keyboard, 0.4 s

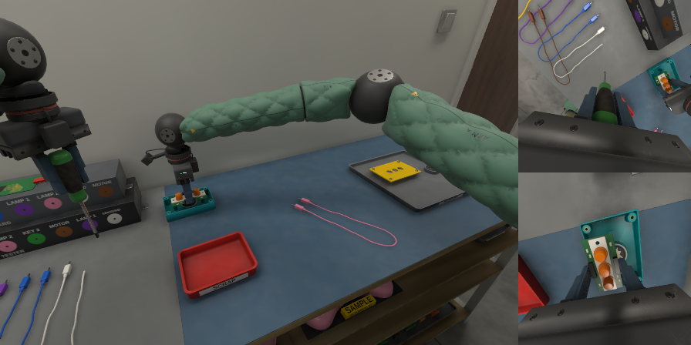R -234 423 597, 0 100 0, -39 0 92, 49. L -350 221 365, 0 100 0, 42 0 91, 29. Base. Camera 487, -2 51 86, 100 4 0

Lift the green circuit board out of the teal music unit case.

R> d35 f2 s67 x8 L> x19
